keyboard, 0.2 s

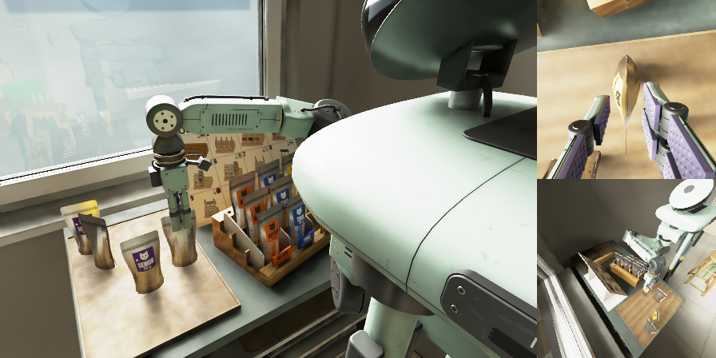R -208 444 631, 0 100 0, 43 0 -90, 31. Base. Camera 585, 0 48 88, 100 0 0

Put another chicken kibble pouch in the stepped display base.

> f16
